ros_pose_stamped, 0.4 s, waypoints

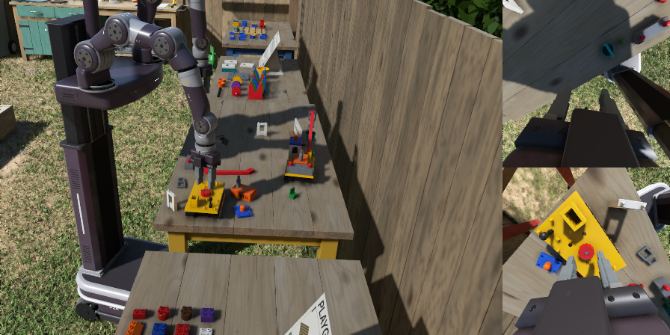R 467 -223 904, -1 1 -100, -96 28 1, 41. L 245 320 1043, 0 1 -100, -48 -88 0, 54. Base. Camera 953 -1505 1677, -22 86 -46, 96 26 4
right_pose: {position: {x: 0.4667, y: -0.2232, z: 0.9044}, orientation: {x: 0.600, y: -0.800, z: -0.005, w: 0.002}}
right_gripper: {position: 0.0409}
left_pose: {position: {x: 0.2448, y: 0.3199, z: 1.0428}, orientation: {x: -0.970, y: 0.245, z: 0.001, w: 0.002}}
left_gripper: {position: 0.0540}
base: {forward: 0.0000, left: 0.0000, turn_left: 0.000}

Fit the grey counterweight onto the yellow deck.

right_pose: {position: {x: 0.4666, y: -0.2238, z: 0.9042}, orientation: {x: 0.600, y: -0.800, z: -0.005, w: 0.002}}
left_pose: {position: {x: 0.2721, y: 0.1663, z: 0.9937}, orientation: {x: -0.881, y: 0.474, z: 0.000, w: -0.001}}
